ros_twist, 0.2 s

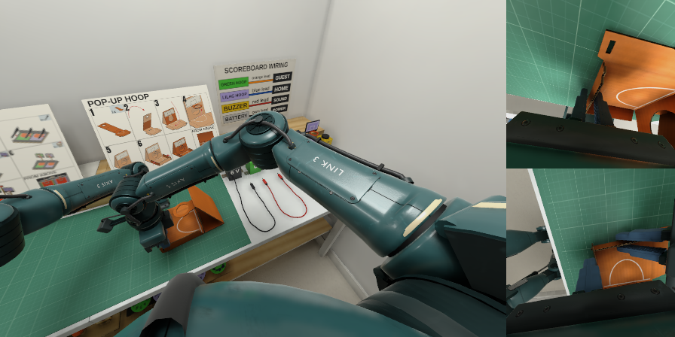R 403 133 61, -1 1 -100, 98 17 -1, 0. L 470 161 20, -57 -10 -81, 17 -99 1, 14. Base. Camera 108 -29 544, 70 -26 -66, -34 -94 0

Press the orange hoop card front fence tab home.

right_twist: {linear: {x: 0.006, y: 0.003, z: -0.001}, angular: {x: 0.01, y: -0.05, z: 0.00}}
right_gripper: {position: 0.000}
left_twist: {linear: {x: 0.016, y: 0.003, z: 0.055}, angular: {x: 0.00, y: 0.00, z: 0.00}}
left_gripper: {position: 0.014}
cmd_vel: {linear: {x: 0.000, y: 0.000}, angular: {z: 0.00}}
